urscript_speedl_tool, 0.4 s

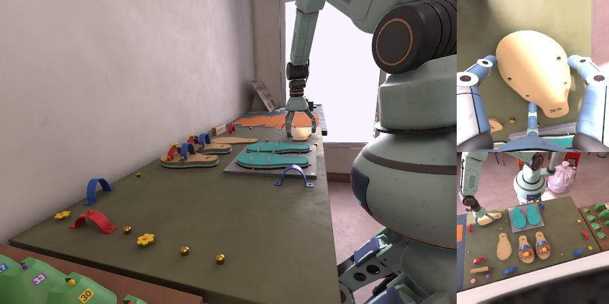R 282 234 1001, 0 100 1, 33 1 -94, 121, tips 0 -70 147, 60 34 146, -59 33 147. Base. Camera 254, -2 29 96, 100 8 0

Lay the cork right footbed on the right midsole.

speedl(in_tool([-0.156, 0.110, -0.063, -0.01, -0.02, -0.98]), a=5)
rq_move(65)
set_thumb([0.000, 0.002, -0.001])
set_index([0.002, 0.000, -0.001])
set_middle([-0.003, 0.002, 0.000])
set_base([0.000, 0.000, 0.000])
